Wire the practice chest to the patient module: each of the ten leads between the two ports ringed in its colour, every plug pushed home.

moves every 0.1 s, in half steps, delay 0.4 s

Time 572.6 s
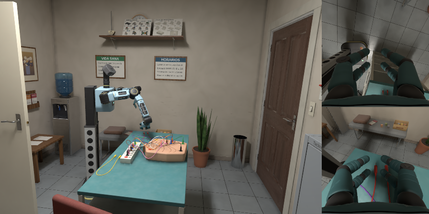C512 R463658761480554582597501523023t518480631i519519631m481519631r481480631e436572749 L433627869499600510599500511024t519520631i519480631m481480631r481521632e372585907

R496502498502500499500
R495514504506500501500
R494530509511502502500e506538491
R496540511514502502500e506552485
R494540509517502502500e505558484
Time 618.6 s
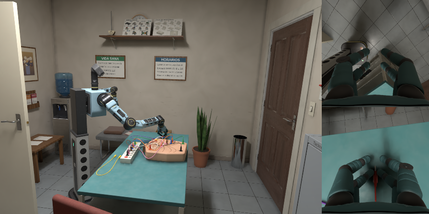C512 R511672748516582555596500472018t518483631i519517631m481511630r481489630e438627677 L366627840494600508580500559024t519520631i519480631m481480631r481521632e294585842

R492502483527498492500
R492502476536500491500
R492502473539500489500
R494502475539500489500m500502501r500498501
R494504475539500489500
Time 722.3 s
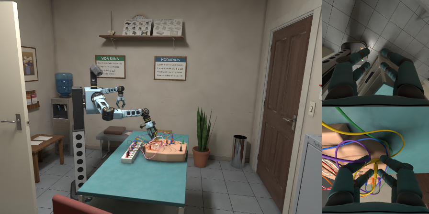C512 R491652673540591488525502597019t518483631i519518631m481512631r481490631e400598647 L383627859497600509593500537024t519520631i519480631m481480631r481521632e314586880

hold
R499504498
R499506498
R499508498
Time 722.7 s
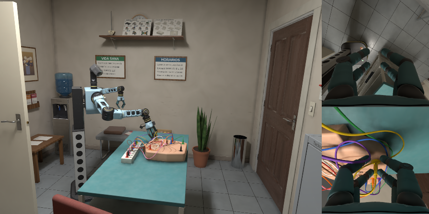C512 R491652673541591488525502597019t518483631i519518631m481511631r481490631e400598646 L383627860497600509593500537024t519520631i519480631m481480631r481521632e314586880

R499510498
R499512498
R499512498
R499508498
hold
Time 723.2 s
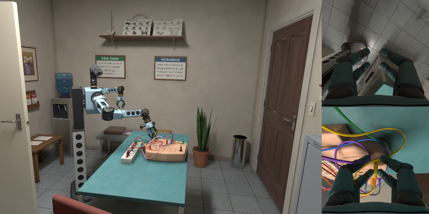C512 R491652673541591488525502597019t518483631i519518631m481511631r481489631e400599647 L383627860497600509593500537024t519520631i519480631m481480631r481521632e314586880

hold
R499504498t500497500i500503500m500511500r500489500
R499500498500500500500m500513500r500487500
R499498498m500514500r500486500
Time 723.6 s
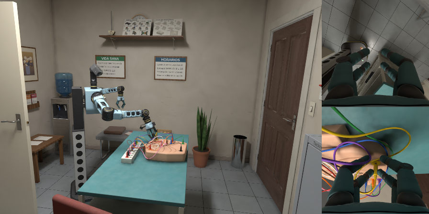C512 R491653673541590488525502597019t518483631i519518631m481511631r481489631e400599647 L383627860497600509593500537024t519520631i519480631m481480631r481521632e314586880

R497494500500500500500m500506500r500493500
R499488498502500506500m500500501r500499500
R500484500504500512500m500497500r500503500
R502482499505500516500
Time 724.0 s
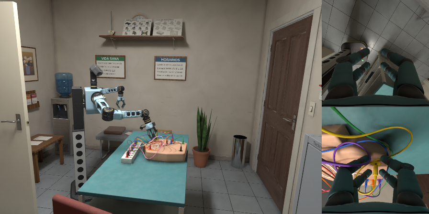C512 R492654673541590488525502597022t518480631i519519631m481519631r481481631e400599647 L383627860497600509593500537024t519520631i519480631m481480631r481521632e314586880

R503484500503500518500
R502484499503500518500m500499500
R502484499505500516500
R500488500503500510500
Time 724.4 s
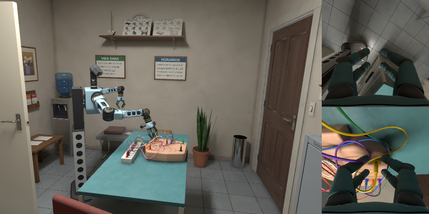C512 R492652673538592489525502597024t518480631i519520631m481522631r481478631e401600647 L383626859497600509593500537024t519520631i519480631m481480631r481521632e314586880

hold
hold
hold
R497498500t500503500i500497500m500492500r500508500
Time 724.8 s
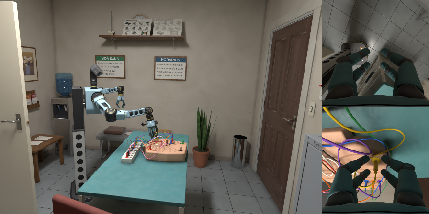C512 R492649672527596492524501597024t518480631i519520631m481520631r481480631e405602651 L383627859497600509593500537024t519520631i519480631m481480631r481521632e314586880

Rm500486498r500514498
Rt500503500i500497500m500486498r500514498
Rm500488497r500512497
Rm500492498r500509498
Rm500487495r500513495
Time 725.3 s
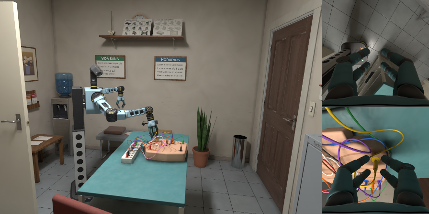C512 R492649673526596492524502597024t518480631i519520631m481519631r481481631e406602652 L383627859497600509593500537024t519520631i519480631m481480631r481521632e314586880

Rm500483493r500517493
Rm500482491r500518491
Rm500481490r500519490
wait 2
R499506498
R499512498
R499520498
R499524498
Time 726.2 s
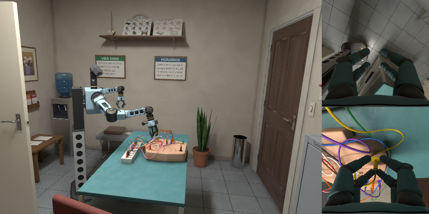C512 R492649673526596492524502597018t518483631i519517631m481509631r481492630e406602652 L383627859497600509593500537024t519520631i519480631m481480631r481521632e314586880

R500528497
R500532497
Rm500490496r500509496
Rm500485494r500514494
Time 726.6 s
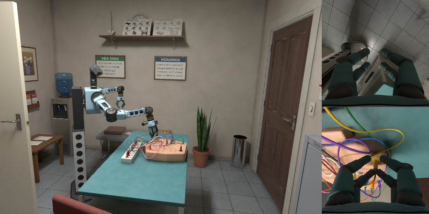C512 R492649673527596492524502597018t518483631i519517631m481509630r481492630e406602652 L382627860497600509593500537024t519520631i519480631m481480631r481521632e314586880

R502522496m500483492r500517492
hold
Rm500483491r500518491
hold
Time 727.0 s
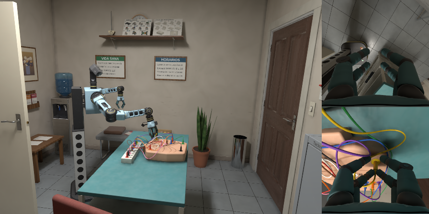C512 R492651673527596491524502597018t518483631i519517631m481509630r481491630e405603652 L382627860497600509593500537024t519520631i519480631m481480631r481521632e314586880

hold
R499508498t500497500i500503500m500514502r500486502
R497502500501500502500m500516502r500484502
R497500500500500500500m500518503r500482502
R497492500m500510502r500490501
R488476501m500501500r500499500
R485458504m500496500r500503500
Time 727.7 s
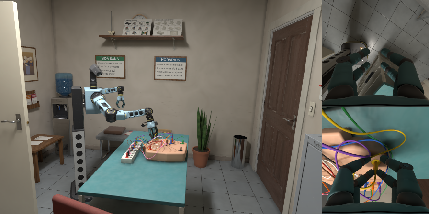C512 R492652673527596491524502597020t518482631i519518631m481511629r481489630e405603652 L382627860497600509593500537024t519520631i519480631m481480631r481521632e314586880

R482434503r500504500
R479414506
R472394509
R459384518501506502500
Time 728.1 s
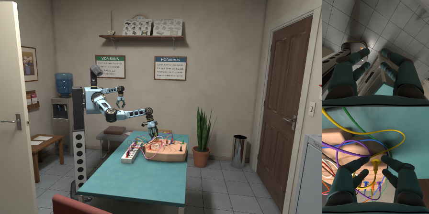C512 R492650673527596491524502597024t518480631i519520631m481524632r481476631e405602652 L383626859497599509593500537024t519520631i519480631m481480631r481521632e314586880

R433400540505522504500
R407426562508540507500
R387454576509556508500e492474489
R381474584510566510500e498476494
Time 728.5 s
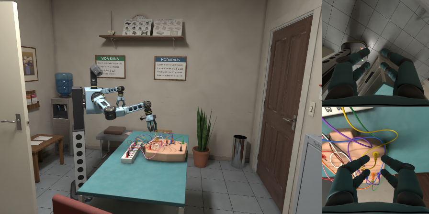C512 R488635674527596491524502597024t518480631i519520631m481520631r481480631e404597649 L383627859496599509593500537024t519520631i519480631m481480631r481521632e314586880

R379488588510572510500e506482501
R380496587509576508500e513496508
R387500582508572507500e520500513
R398504574506564508500e524504519
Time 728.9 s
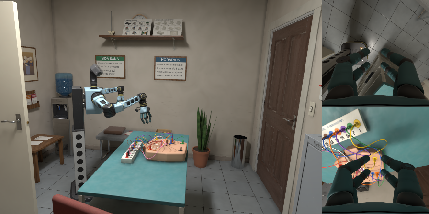C512 R475623683523597489543500590024t518480631i519520631m481520631r481480631e402591646 L383626859496599509593500537024t519520631i519480631m481480631r481521632e314586880

R412506563503550508500e525502516
R427508552502538506500e523500518
R440506540502526503500e517500512
R454504529502518503500e513502510
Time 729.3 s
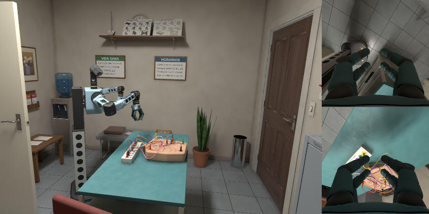C512 R454621698514598486578498563024t518480631i519520631m481520631r481480631e403589646 L383627860496599509593500537024t519520631i519480631m481480631r481521632e314586880

R472502516501510502500e509502508
hold
hold
hold
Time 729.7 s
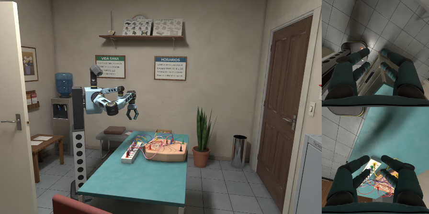C512 R440622708508598484591499541024t518480631i519520631m481520631r481480631e407589649 L383627860497600509593500537024t519520631i519480631m481480631r481521632e314586880

hold
hold
hold
hold
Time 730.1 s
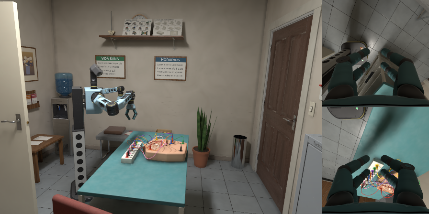C512 R437623710507598484593500537024t518480631i519520631m481520631r481480631e408589650 L383627860497600509593500537024t519520631i519480631m481480631r481521632e314586880

hold
hold
hold
hold
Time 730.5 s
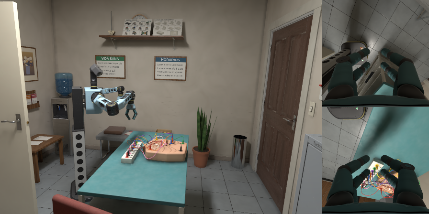C512 R437623710506598484593500537024t518480631i519520631m481520631r481480631e408589650 L383627860497600509593500537024t519520631i519480631m481480631r481521632e314586880

hold
hold
hold
hold
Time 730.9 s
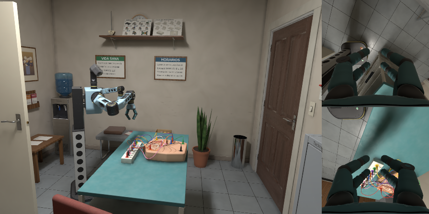C512 R437623710506598484593500537024t518480631i519520631m481520631r481480631e408589650 L383627860497600509593500537024t519520631i519480631m481480631r481521632e314586880

done
